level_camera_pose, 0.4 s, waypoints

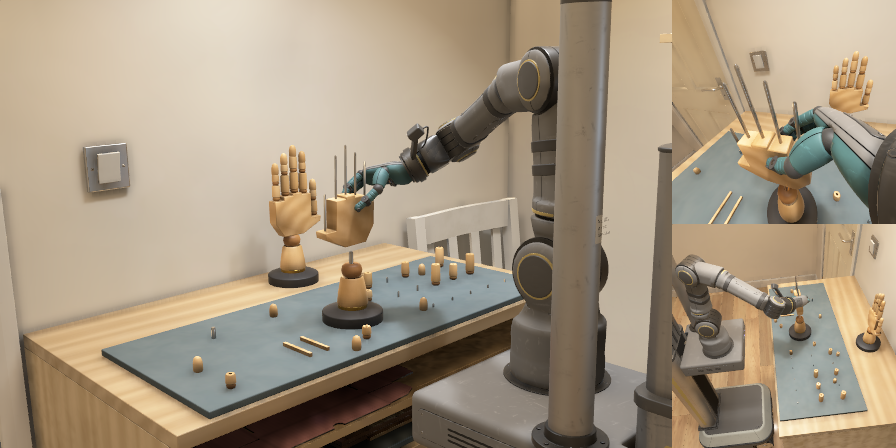R 21 253 1325, -59 61 -53, -67 0 74, 20, tips 12 21 104, 20 54 106, 6 55 105. Base. Camera 474, -1 21 98, 100 3 0
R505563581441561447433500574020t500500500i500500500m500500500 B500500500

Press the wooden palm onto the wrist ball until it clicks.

R505563581441562448433500575005t505527490i498485495m499488494
